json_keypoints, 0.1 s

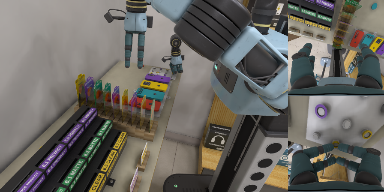R 159 -551 11, -17 -3 -99, 16 -99 0, 7, tips 19 -12 109, 19 12 109, -19 7 109, -19 -7 109. L 427 20 336, 0 0 -100, 0 -100 0, 112, tips 19 66 131, 19 -66 131, -19 -66 131, -19 66 131. Base. Camera 417 627 568, -4 -85 -53, -100 1 7
{"right": {"points": [179.5, -547.4, 129.7, 157.3, -537.3, 11.4, 161.5, -563.9, 11.5], "thumb": [18.6, -11.7, 108.5], "index": [18.6, 11.5, 108.6], "middle": [-18.6, 7.2, 108.9], "ring": [-18.6, -6.9, 109.2]}, "left": {"points": [427.7, 19.9, 456.3, 427.4, -45.8, 336.2, 427.4, 85.9, 336.4], "thumb": [18.6, 66.1, 131.0], "index": [18.6, -66.1, 131.0], "middle": [-18.6, -66.1, 131.0], "ring": [-18.6, 66.1, 131.0]}, "base": [0.0, 0.0, 0.000]}

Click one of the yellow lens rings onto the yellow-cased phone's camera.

{"right": {"points": [179.7, -547.6, 128.4, 157.7, -541.0, 10.2, 160.8, -560.7, 10.2], "thumb": [18.6, -9.0, 107.4], "index": [18.6, 6.5, 106.6], "middle": [-18.6, 4.2, 106.9], "ring": [-18.6, -4.1, 106.2]}, "left": {"points": [427.9, 19.7, 456.3, 427.6, -46.0, 336.3, 427.6, 85.7, 336.4]}}
